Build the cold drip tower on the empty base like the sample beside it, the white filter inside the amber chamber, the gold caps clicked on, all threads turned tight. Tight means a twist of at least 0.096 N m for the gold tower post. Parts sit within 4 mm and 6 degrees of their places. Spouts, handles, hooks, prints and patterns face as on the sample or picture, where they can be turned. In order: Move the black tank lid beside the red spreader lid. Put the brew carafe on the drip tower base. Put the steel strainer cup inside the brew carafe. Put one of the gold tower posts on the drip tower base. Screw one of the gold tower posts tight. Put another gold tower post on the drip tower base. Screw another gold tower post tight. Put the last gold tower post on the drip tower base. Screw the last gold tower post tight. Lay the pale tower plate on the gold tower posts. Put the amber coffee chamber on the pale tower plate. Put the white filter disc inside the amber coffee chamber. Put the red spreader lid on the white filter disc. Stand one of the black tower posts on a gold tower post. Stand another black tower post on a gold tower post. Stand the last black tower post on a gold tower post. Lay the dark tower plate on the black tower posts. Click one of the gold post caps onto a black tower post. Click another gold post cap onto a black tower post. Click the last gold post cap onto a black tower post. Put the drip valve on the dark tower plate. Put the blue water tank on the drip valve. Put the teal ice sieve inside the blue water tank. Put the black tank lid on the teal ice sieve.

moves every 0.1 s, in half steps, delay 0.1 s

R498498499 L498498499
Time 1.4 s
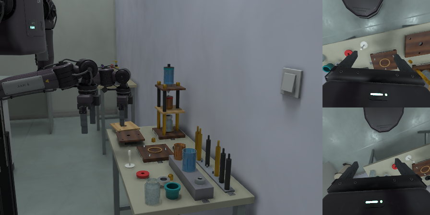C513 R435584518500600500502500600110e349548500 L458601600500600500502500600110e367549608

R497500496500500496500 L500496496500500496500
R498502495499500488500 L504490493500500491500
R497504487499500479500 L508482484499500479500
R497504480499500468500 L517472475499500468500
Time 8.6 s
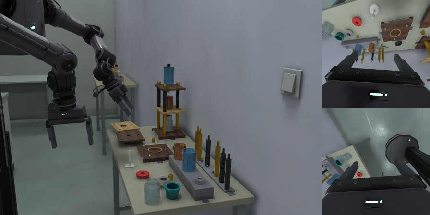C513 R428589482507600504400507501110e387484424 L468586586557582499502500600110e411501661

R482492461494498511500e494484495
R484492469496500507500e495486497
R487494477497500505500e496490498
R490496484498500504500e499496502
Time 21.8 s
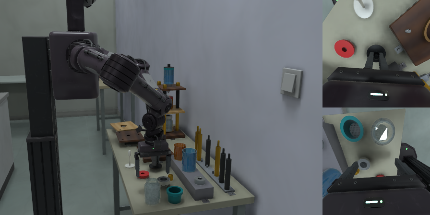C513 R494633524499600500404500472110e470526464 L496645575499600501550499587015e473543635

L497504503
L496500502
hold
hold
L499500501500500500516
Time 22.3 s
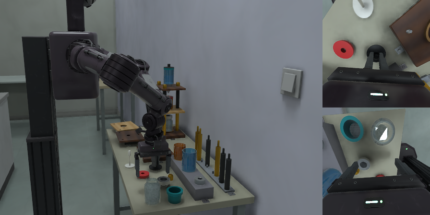C513 R494633524499600500404500472110e470526464 L496646575499600501550499587015e473543635

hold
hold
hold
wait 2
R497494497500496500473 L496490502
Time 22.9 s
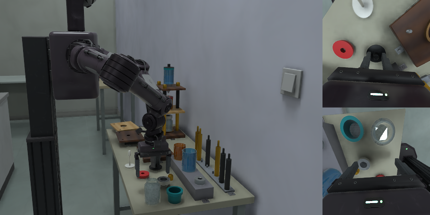C513 R494633524499600500404499472110e470526464 L496646575499600501550499587031e472543635

R498486490500492500500 L496476504500502500500
R498476476500482500500 L493460516500506500529
R496468458500468500500 L488444530499510499500
R497468445499458499500 L480436553499514499500
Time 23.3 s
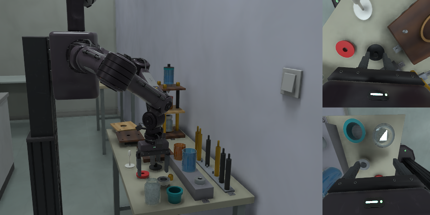C513 R494629520499600500408499462084e464524461 L495640577499600501552499585053e474539641

R497472436499452499500 L471438580500518500500
R497480442500456500500 L466450600500522500500e487456598
R499490455500468500500 L460468611500524500500
R499498472500480500500 L458482617501524501500
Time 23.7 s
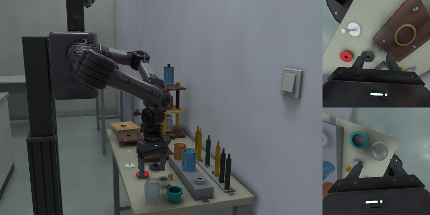C513 R494624507500600500425500434083e451522455 L489628595501600501564499577060e470530664

R498504484 L458490620501524501500
R498504493499498499500 L458496620500524500500e439474602
L458498620500524500500e430472594
L458496620500524500500e417476590
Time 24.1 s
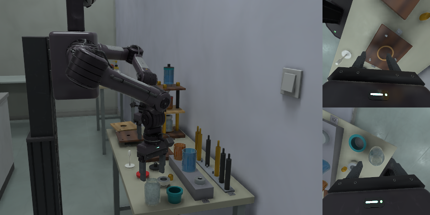C513 R494625504500600500429500429083e450522455 L479626625501600501579499562060e457524687

L455498620500524500500e406480582
L456498621501524501500e399482575
L458498620501524501500e391486568
L458498620500524500500e381488555
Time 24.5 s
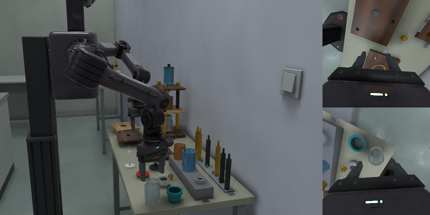C513 R494625503500600500429500429083e450522455 L470626651500600501589499546060e434520704

L458498620500524500500e375496544
L459498613500522500500e379506529
L463498600500520500500
L472496579501516501500
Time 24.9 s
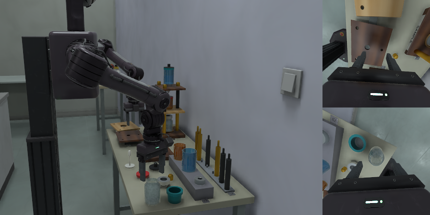C513 R494625504500600500429500429083e450522455 L462625673500600500595500532060e407521711

L480498553501510501500
L489498529
L496498510
hold
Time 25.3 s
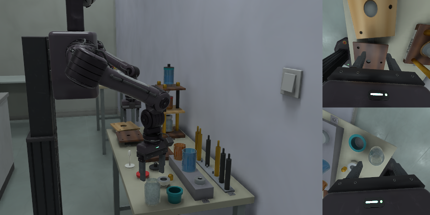C513 R494625504500600500429500429083e450522455 L459625683500600500596500526060e400521711

hold
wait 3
L499500499
hold
hold
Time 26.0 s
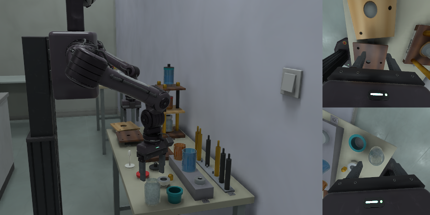C513 R494625504500600500429500429083e450522455 L459625683500600500596500526060e401521711

hold
R497506500
R497516500
R499530499
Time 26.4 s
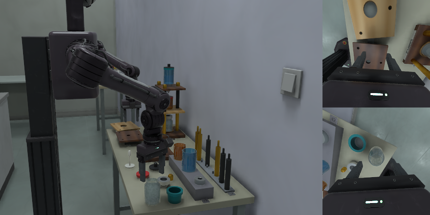C513 R494627504500600500429500429083e451522455 L459625683500600500596500527060e401521711

R500540500
R499546499
R497548500501498499500
R497540500
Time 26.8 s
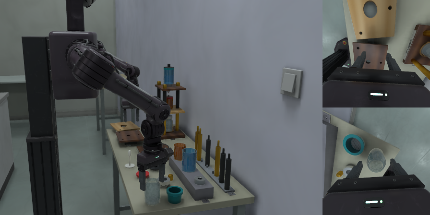C513 R494637504500600500430500429083e455524457 L459625683500600500596500527060e401521711

R499530499500500500471
R500518500
R499508501
hold
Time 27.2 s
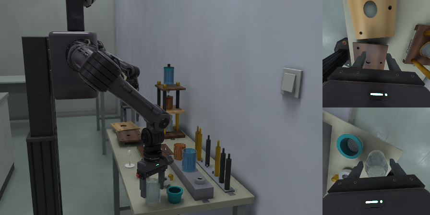C513 R494642504500600500430500429059e458525458 L459625683500600500596500527060e401521711

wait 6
R499500499
hold
hold
R500496500
R500490500
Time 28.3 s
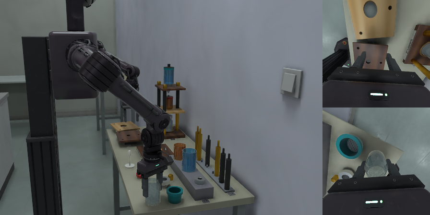C513 R494641504500600500430500429058e458525458 L459625683500600500596500527060e401521711

R499478507
R498468517
R500458538
R502454559
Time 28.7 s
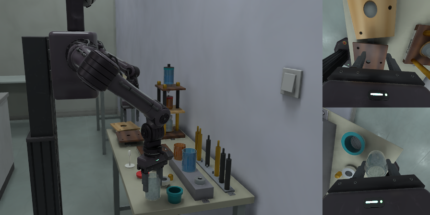C513 R494635508500600500430500429058e458524458 L459625683500600500596500527060e401521711

R502460582
R503468602e583504543
R502478615e601504560
R502486617e604508579
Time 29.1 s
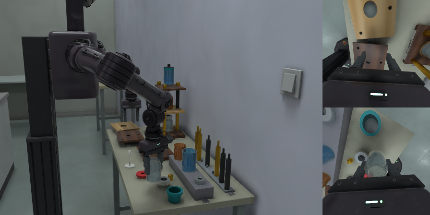C513 R495628529500600500430500429058e474525467 L459625683500600500596500527060e401521711

R500494619
R500496619
R499498620
R499498620503500500500
